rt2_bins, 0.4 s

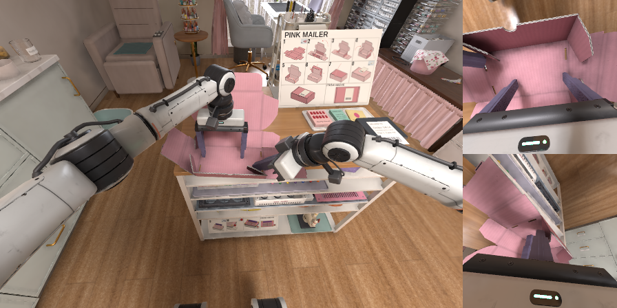R 487 -103 745, 42 45 -79, -72 69 0, 0. L 573 2 715, 1 0 -100, 10 100 0, 120. Base. Head -3 48. Camera 147 -4 1182, 67 -4 -74, -5 -100 0

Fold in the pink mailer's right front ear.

0 124 83 135 128 127 130 254 128 128 128 128 128 128 15 128 128 128 128 128
